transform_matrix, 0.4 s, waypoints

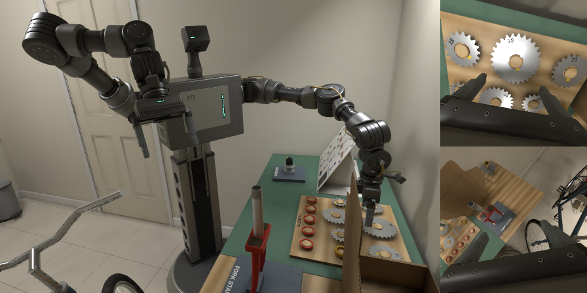R 530 -281 1195, 50 0 -87, 0 -100 0, 110. L 648 329 837, -1 0 -100, 62 -78 0, 110. Base. Camera 1102 -436 1390, -84 42 -33, 47 88 -8
right matrix: 0.867 0.004 0.498 0.530 0.005 -1.000 0.000 -0.281 0.498 0.002 -0.867 1.195; gripper: 0.110
left matrix: 0.782 0.624 -0.005 0.648 0.624 -0.782 -0.002 0.329 -0.005 -0.002 -1.000 0.837; gripper: 0.110
base: 0.000 0.000 0.000

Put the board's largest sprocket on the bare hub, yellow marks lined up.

left matrix: 0.737 0.676 0.000 0.651 0.676 -0.737 -0.008 0.333 -0.005 0.006 -1.000 0.794
